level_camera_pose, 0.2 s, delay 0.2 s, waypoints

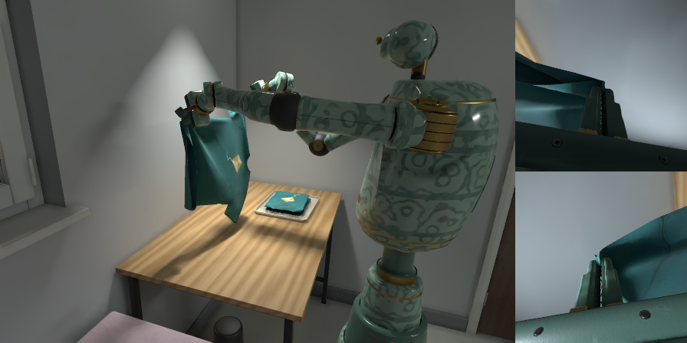R -53 144 1448, -76 47 45, 45 88 -17, 4. L -246 168 1124, -57 47 68, -29 -89 36, 3. Base. Camera 704, 0 30 95, 100 -2 0
R487536612424547545545588483004 L439542531443547568471411536003 B500500500

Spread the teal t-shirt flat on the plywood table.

R487536612424547545545588483006 L439542531443546568471411536000 B534493500
